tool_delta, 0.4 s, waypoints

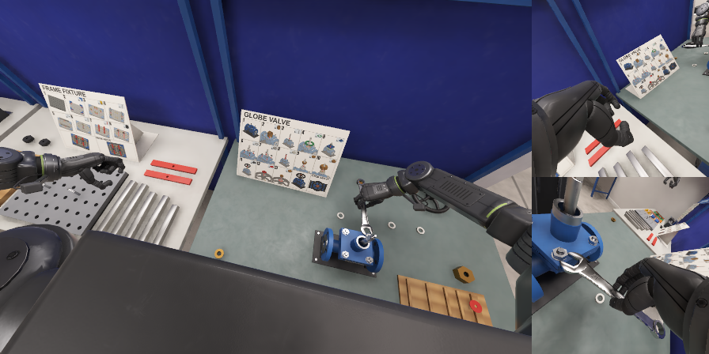R 350 656 271, -1 100 -7, -100 -1 6, 12, tips 12 25 104, 19 51 105, 4 50 105, -8 36 47, -18 35 42. L -415 475 279, 39 92 -8, -52 14 -84, 15, tips 14 -20 90, 14 -59 92, 6 -36 62, -8 -34 55, -18 -33 50. Base. Head 13 59. Camera 794, 0 86 51, 100 0 0

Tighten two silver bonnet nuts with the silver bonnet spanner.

R502512500501500490488t501521492i499490497m500489495r500500500l501499501 L500500500500500500501t500501501i499499500m500500500r500500500l500500499 B500500500
